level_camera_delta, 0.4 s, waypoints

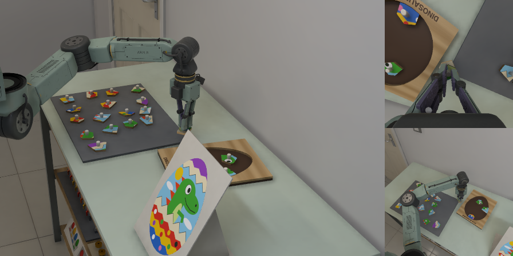R -9 862 1649, -1 100 0, -75 0 66, 9. Base. Camera 1766, 1 47 88, 100 -2 0

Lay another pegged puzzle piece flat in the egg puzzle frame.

R545500403500551499491 B500500500
